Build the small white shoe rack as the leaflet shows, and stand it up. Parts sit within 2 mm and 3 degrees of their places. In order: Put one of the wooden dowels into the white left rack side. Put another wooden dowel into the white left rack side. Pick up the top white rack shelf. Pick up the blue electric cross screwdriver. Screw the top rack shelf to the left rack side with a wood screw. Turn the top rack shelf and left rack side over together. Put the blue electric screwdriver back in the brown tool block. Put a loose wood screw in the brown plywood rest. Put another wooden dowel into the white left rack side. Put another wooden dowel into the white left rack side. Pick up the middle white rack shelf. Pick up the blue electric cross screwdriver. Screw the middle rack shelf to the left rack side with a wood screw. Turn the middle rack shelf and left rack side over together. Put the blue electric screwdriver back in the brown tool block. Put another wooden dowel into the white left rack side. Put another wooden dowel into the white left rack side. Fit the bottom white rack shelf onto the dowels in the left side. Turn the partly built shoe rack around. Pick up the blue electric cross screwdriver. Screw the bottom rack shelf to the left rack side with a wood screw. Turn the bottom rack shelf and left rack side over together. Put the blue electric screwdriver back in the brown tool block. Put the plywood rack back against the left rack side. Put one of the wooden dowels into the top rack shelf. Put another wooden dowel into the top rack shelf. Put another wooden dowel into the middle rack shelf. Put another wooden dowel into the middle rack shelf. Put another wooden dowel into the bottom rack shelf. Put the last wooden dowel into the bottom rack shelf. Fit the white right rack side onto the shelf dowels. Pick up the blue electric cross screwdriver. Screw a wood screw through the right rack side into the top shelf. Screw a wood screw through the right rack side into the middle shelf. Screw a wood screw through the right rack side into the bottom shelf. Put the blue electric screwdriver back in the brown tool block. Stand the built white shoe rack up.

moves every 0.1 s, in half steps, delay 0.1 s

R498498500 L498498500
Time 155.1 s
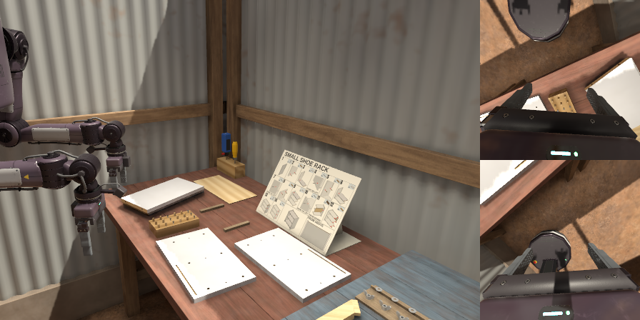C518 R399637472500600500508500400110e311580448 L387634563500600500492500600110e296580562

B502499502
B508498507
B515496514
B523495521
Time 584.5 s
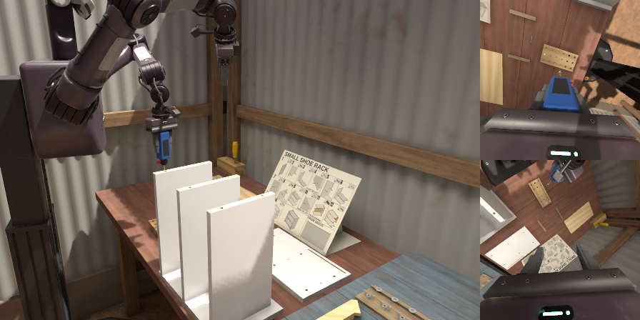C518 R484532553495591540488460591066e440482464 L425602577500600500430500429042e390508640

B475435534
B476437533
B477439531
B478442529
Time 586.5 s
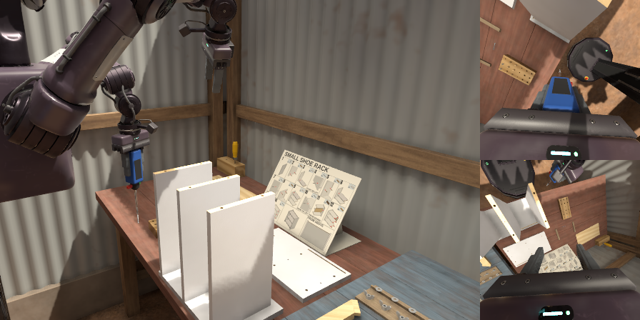C518 R479532510485591538466459585066e459482411 L415602519500600500449500414042e365508568

hold
hold
R496504499500500498475
R488534500493496495500
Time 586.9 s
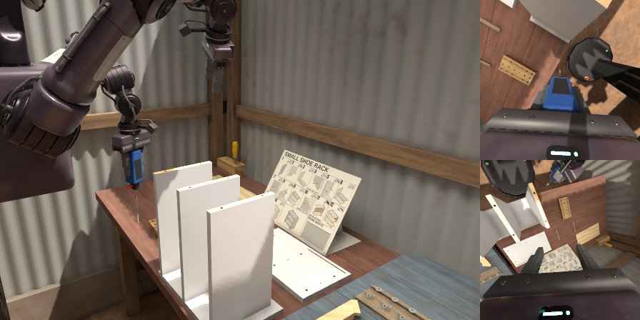C518 R479532510485591538466460585066e459482411 L415602519500600500449500414042e365508568

R478568501486492490500
R470594502482488488500
R464606503480486487500
R464612503478484487500
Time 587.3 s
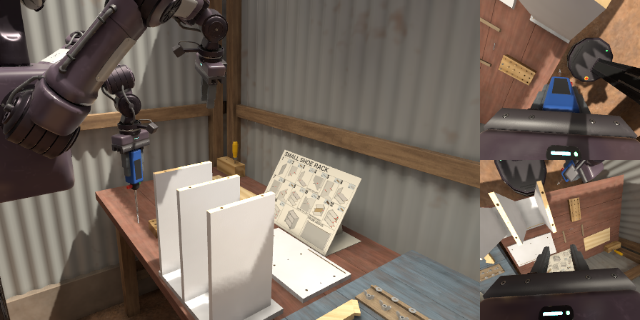C518 R473552511491596525456474586041e461484417 L415602519500600500449500414042e365508568

R464610503476484487500e495510569
R466602503478486489500e492512572
R470592502481488491500e491518568
R476576499483490492500
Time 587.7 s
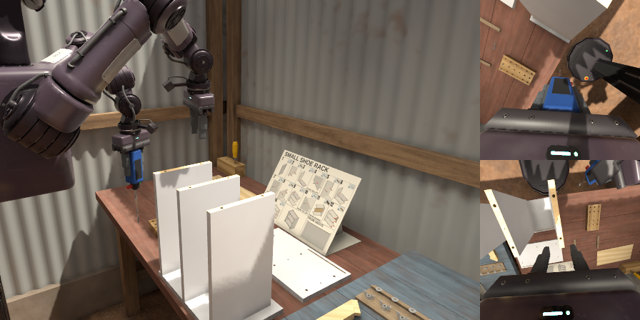C518 R467572512497600509446491584041e460485428 L415602519500600500449500414042e366507568

R482558499487492494500
R488544498494494497500
R492536497498496498500
R497528496
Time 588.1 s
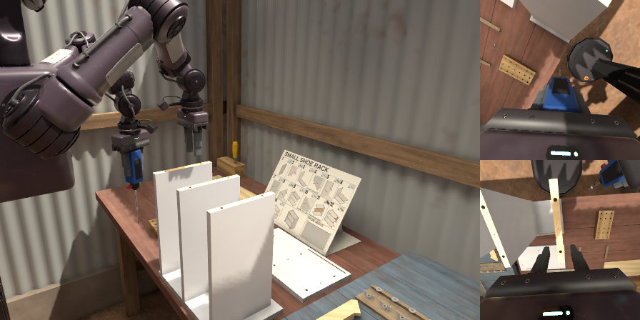C518 R463586513500600500441500581041e459490439 L415602519501600500449500414042e365508568

R499522496500500500500
R499512496
hold
hold
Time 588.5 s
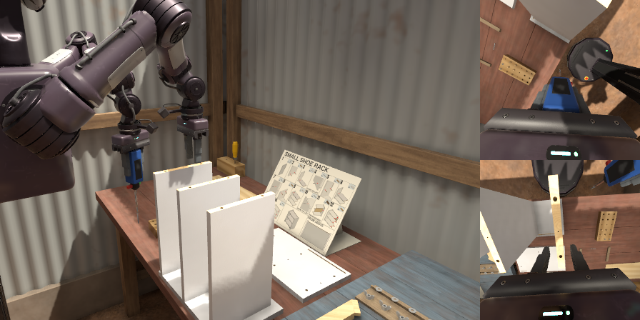C518 R464589513500600500441500581041e460491440 L415602519500600500449500414042e365508568

hold
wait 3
R502500498
R504500497
hold
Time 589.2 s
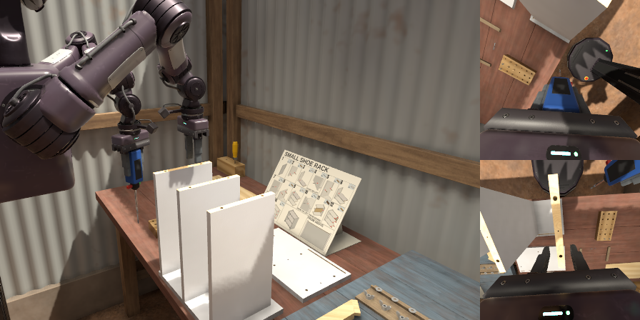C518 R464589513500600500441500581041e460492440 L415602519500600500449500414042e365508568

hold
R497524496
R497550494
R497560494
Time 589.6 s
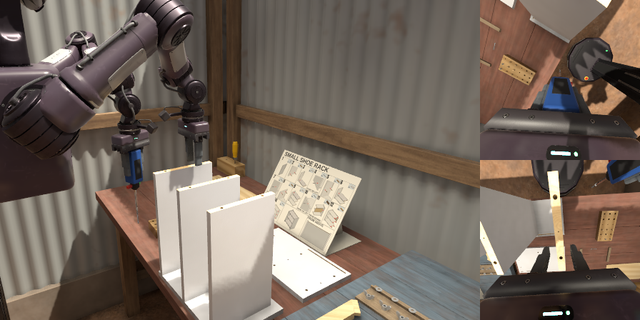C518 R464595513500600500441500581041e462494441 L415602519501600500449500414042e365508568

R499558496
R500556498
R498552498e507526521
R497542496
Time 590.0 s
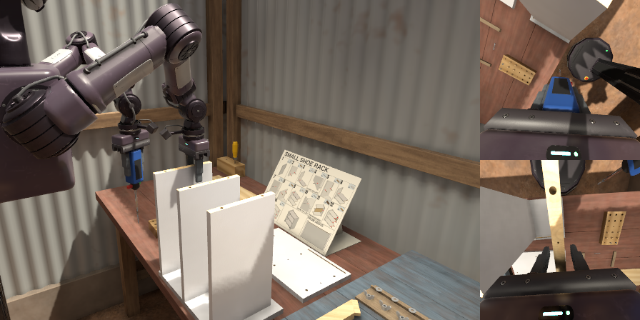C518 R464606513500600500441500581041e464499444 L415602519500600500449500414042e365508568

R499530496
R499514496
R499502496
hold
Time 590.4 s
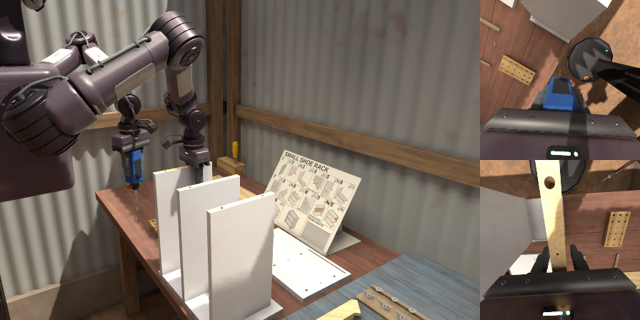C518 R464612513500600500441500581041e465502446 L415602519500600500449500414042e365508568

R500498498500500500460
hold
hold
R497500496
hold
